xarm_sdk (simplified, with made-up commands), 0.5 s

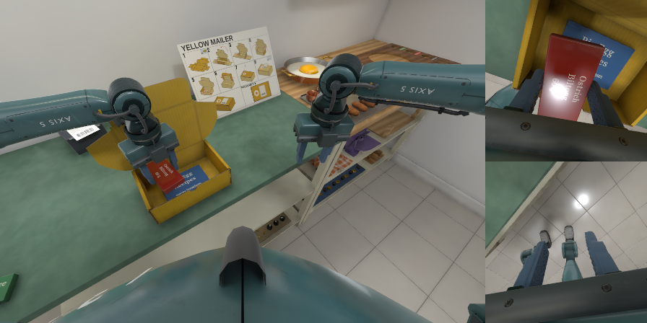R 456 -174 152, 0 -1 -100, 4 -100 1, 50. L 435 206 118, -1 0 -100, 70 -72 -1, 57. Base. Head 0 48. Camera 108 0 522, 67 0 -74, 0 -100 0
right.set_servo_cartesian([455.6, -173.9, 151.6, 179.6, 0.1, 2.2])
right.set_gripper_position(384)
left.set_servo_cartesian([435.4, 206.5, 118.0, -179.5, 0.2, 44.1])
left.set_gripper_position(441)
base.move(0.0, 0.0, 0.0)
head.move(0.0, 48.0)

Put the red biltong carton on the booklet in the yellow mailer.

right.set_servo_cartesian([455.4, -173.9, 151.6, 179.7, 0.2, 2.1])
left.set_servo_cartesian([488.8, 141.9, 115.0, -179.9, 0.1, 35.0])
left.set_gripper_position(421)
base.move(0.2, -0.2, 0.0)
head.move(-0.1, 47.8)
